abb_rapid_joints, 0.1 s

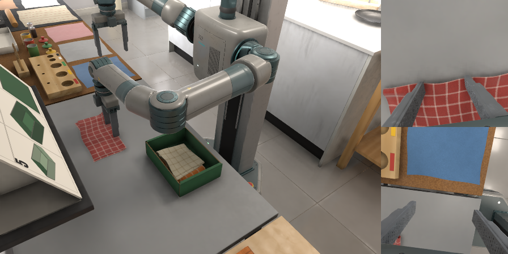R joints 130 66 -109 131 114 -93 -26, 414 -332 962, 0 0 -100, -100 1 0, 110. L joints 90 13 -91 97 90 -89 83, 564 -28 796, -1 0 -100, 2 100 0, 77. Torso joints 548. Base. Camera 826 875 1549, -45 -63 -64, -83 55 4
T_ROB_R: MoveAbsJ [130.4,65.8,-108.7,131.0,114.0,-93.5,-25.9], vmax, fine, tool0;
T_ROB_R: g_MoveTo 110.4;
T_ROB_L: MoveAbsJ [89.8,13.1,-90.8,97.2,89.8,-89.2,82.9], vmax, fine, tool0;
T_ROB_L: g_MoveTo 77.2;
Set_torso [548.2];
Set_base [0.0,0.0,0.0];

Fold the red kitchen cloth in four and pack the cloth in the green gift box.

T_ROB_L: MoveAbsJ [89.6,13.1,-91.0,97.5,89.2,-88.8,83.3], vmax, fine, tool0;
T_ROB_L: g_MoveTo 67.2;
Set_base [-0.1,0.0,0.0];
